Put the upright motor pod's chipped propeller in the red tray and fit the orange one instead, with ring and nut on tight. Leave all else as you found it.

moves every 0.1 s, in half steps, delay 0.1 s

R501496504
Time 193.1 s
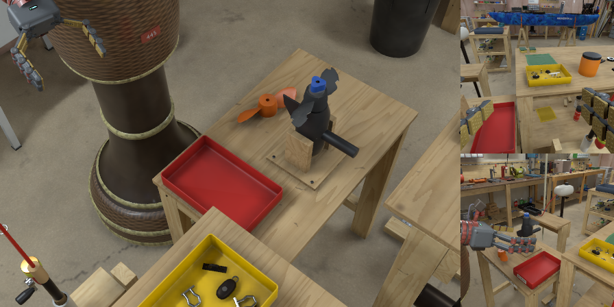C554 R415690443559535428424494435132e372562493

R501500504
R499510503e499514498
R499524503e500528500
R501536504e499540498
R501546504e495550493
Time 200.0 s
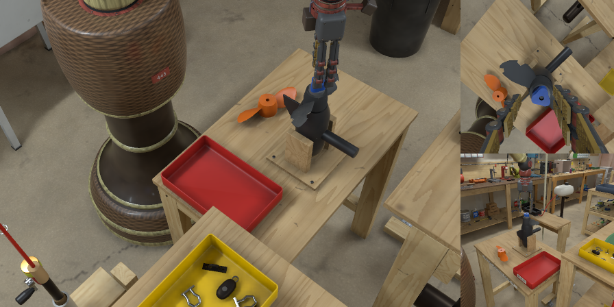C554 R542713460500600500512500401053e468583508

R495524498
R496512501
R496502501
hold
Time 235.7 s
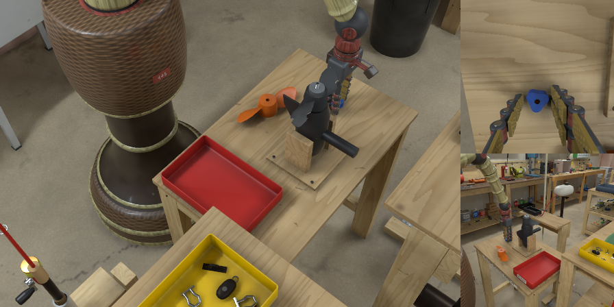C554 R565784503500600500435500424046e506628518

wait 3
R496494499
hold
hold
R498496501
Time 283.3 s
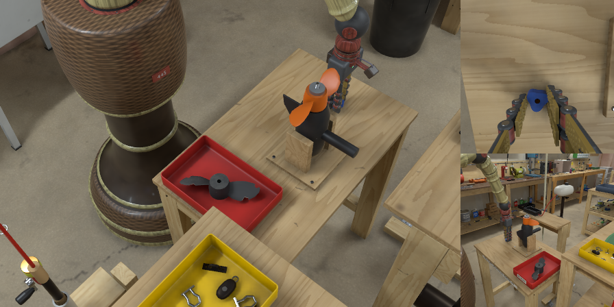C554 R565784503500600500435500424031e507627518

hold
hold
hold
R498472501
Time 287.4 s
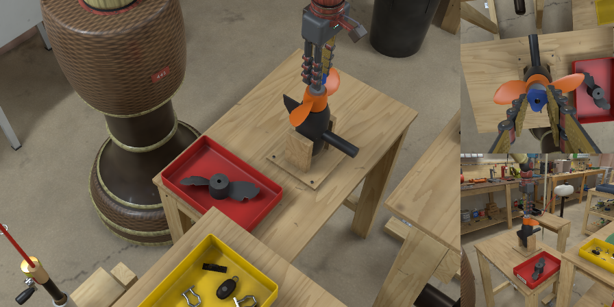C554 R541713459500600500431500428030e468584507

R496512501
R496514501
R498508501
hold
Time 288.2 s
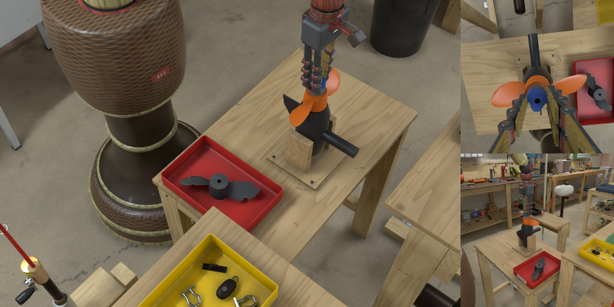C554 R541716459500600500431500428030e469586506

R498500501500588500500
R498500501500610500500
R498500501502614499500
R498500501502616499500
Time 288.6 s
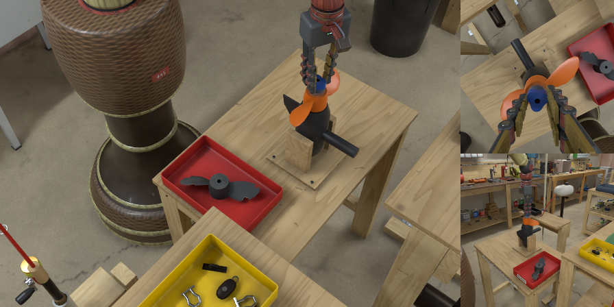C554 R541716459500600500404500473030e469586507

R498500501502616499500
R498500501502616499500
R498500501502616499500
R498500501502616499500
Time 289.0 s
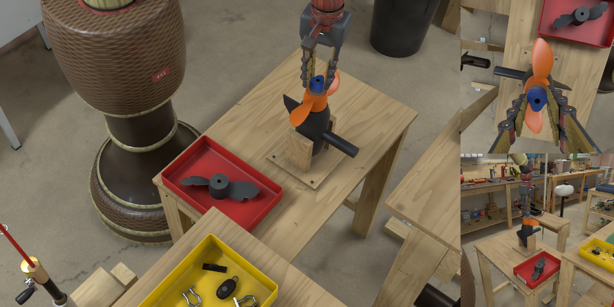C554 R541716459500600500415500553030e469586506

R498500501502616499500
R498500501502616499500
R498500501501614497500
R498500501501614497500
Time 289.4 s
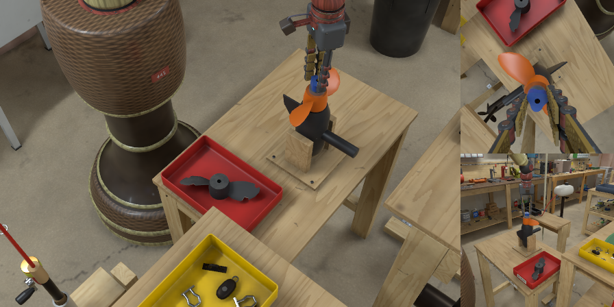C554 R541716459499600500483500599030e469586506

R500500500502616499500
R500500500502616499500
R500500500501616497500
R500500500501616497500
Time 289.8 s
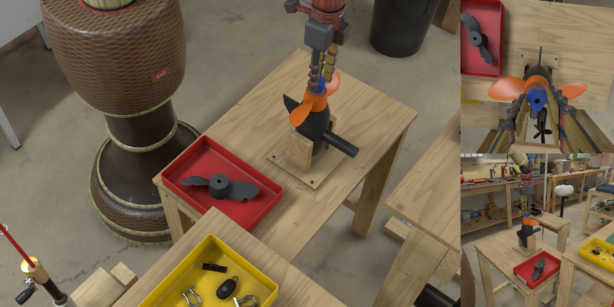C554 R541716459499600500562501579030e469586506

R500500500501616497500
R500500500499616498500
R500500500499616498500
R500502500499616498500
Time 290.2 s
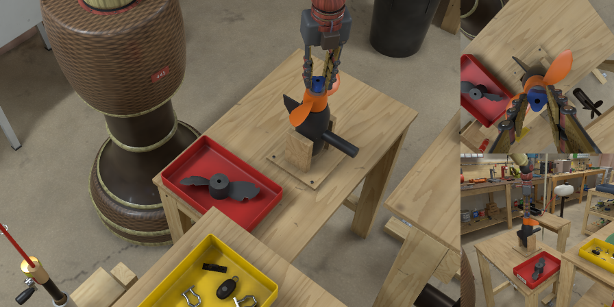C554 R541716459499600500600501507030e470587506

R500502500499616498500
R500502500499616498500
R497502499499614498500
R497502499499614498500
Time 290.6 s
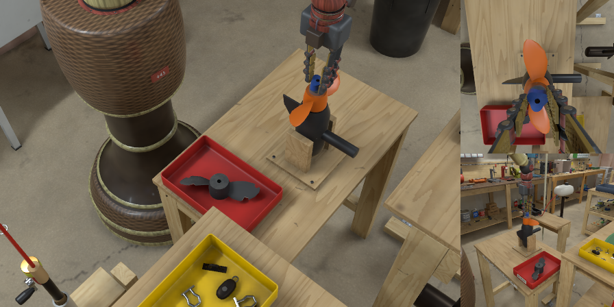C554 R541717459499600500572501430030e470587506

R498502501499616498500
R498502501499616498500
R498502501499608498512
R498502501500570500500
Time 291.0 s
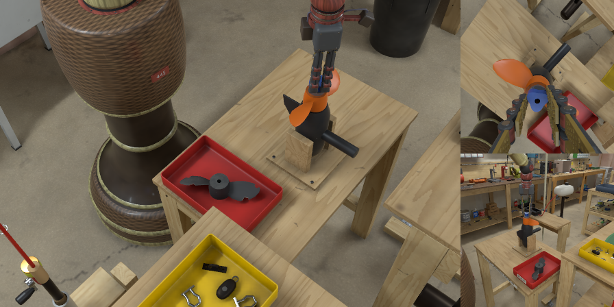C554 R541717459500600500497500400030e469587506

hold
hold
hold
hold
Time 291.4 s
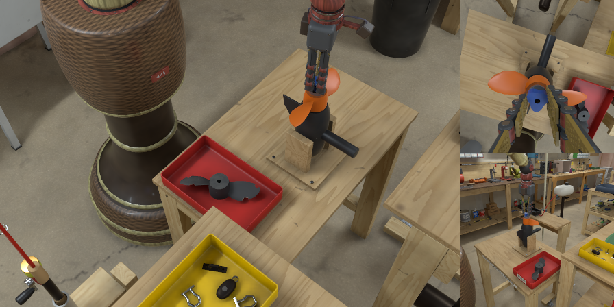C554 R541717459500600500467500406032e469587506

R496494499
hold
R496494499499494498500
R498496501499454498500
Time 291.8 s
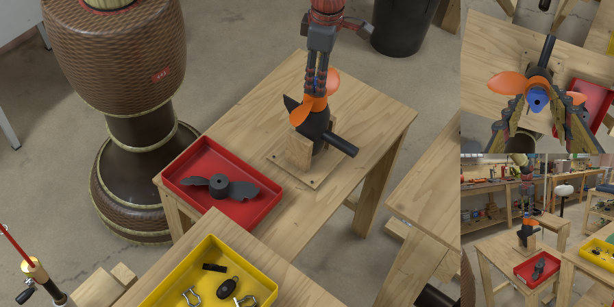C554 R541717459500600500467500406043e469587506

R498496501500412500500
R498494501498390501500
R498494501500386500500
R496494501500386500500
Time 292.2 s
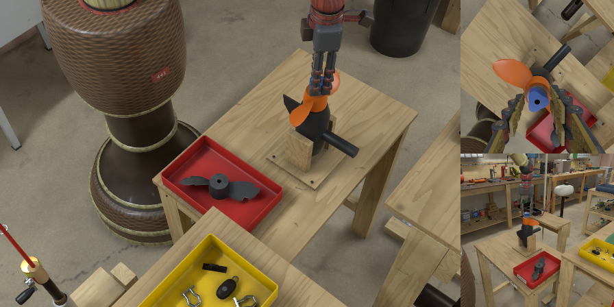C554 R541717459500600500519500402043e469587507

R496494499500386500500
R496494499499386498500
R498494501499386498500
R498496501500386500500
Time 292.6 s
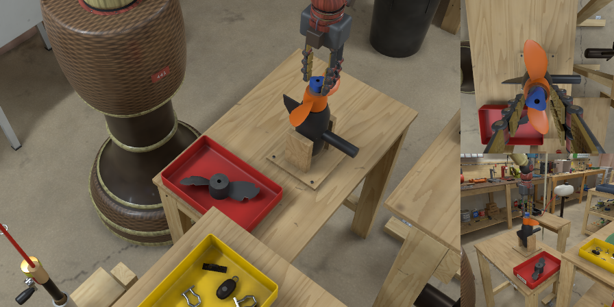C554 R541716459500600500586500449043e469586507

R498496501498386501500
R496498499500386500500
R496498499500386500500
R496498499500386500500
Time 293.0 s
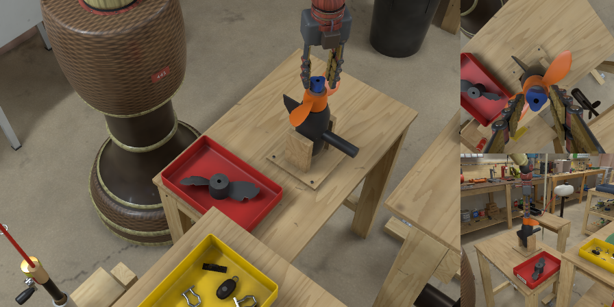C554 R541716459500600500596500529043e469587507

R496496501499386498500
R498496501499386498500
R498496501498386501500
R496496499498386501500
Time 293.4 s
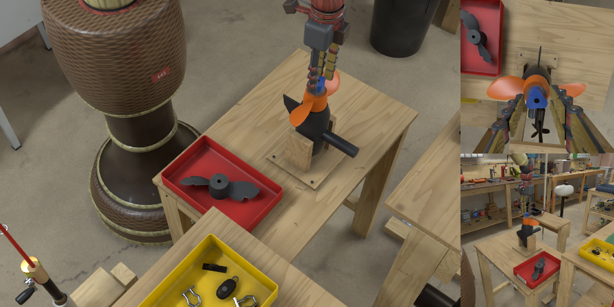C554 R541716459500600500542499591043e468587507

R497496499500386500500
R497496499500386500500
R496498501499386498500
R496496501499386498500
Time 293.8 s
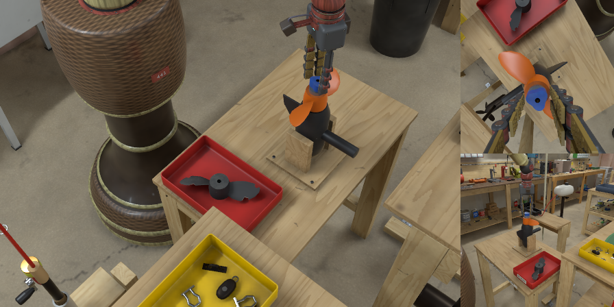C554 R541716459500600500461500592043e469587507

R496496501499386498500
R498496501498386501500
R497498499498386501500
R498496501500386500500
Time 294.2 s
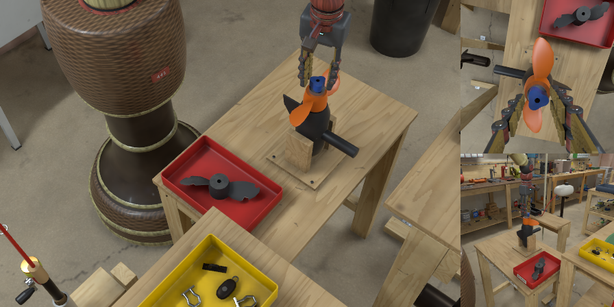C554 R541716459500600500405500533043e468587507

R496496501500386500500
R496496501499386498500
R496498501499394498500
R496496499500432500500
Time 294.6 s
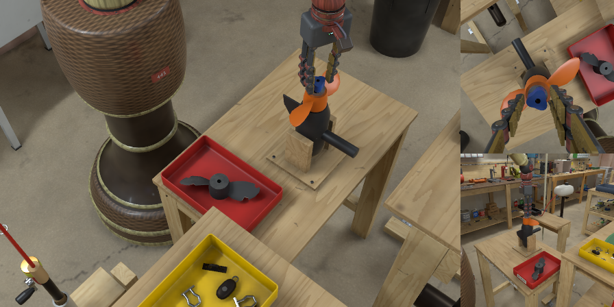C554 R541716459500600500412500452043e468587507

R497496499
hold
R496498501500500500460
R496496501500500500460
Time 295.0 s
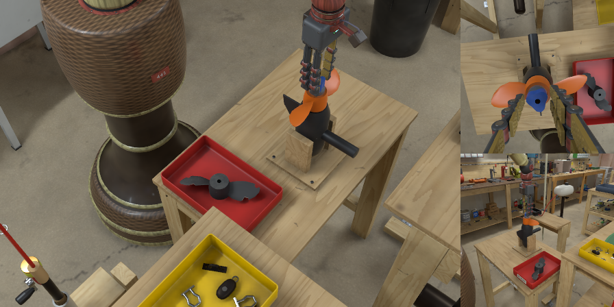C554 R541716459500600500431500428043e469587507

R496496501499500498460
hold
hold
R497496499500500500460
